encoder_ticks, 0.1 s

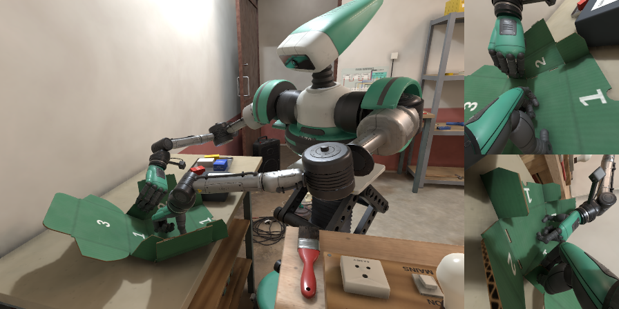R joints 34 59 -23 99 87 -54 -89, 581 -289 50, 63 -7 -78, 4 100 -6, 0, tips 10 39 123, 18 52 125, 4 50 125, -13 48 122, -27 49 109. L joints 87 3 -93 60 96 -45 -27, 550 -154 -1, 0 0 -100, -22 97 0, 30, tips 14 -16 107, 16 -79 107, 6 -44 74, -10 -40 66, -21 -39 60. Torso joints 192. Base. Camera 781 479 456, -56 -77 -31, -80 60 -6
2439,2718,1783,3172,3035,1430,1032,0,10,39,123,18,52,125,4,50,125,-13,48,122,-27,49,109,3043,2087,986,2734,3143,1530,1745,30,14,-16,107,16,-79,107,6,-44,74,-10,-40,66,-21,-39,60,192,0,0,2048

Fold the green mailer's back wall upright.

2421,2705,1768,3156,3037,1433,1019,0,17,61,114,20,38,120,5,43,122,-12,44,120,-27,49,109,3030,2079,990,2710,3151,1530,1720,32,13,-14,109,15,-81,109,6,-44,74,-10,-41,66,-21,-39,60,190,0,0,2048
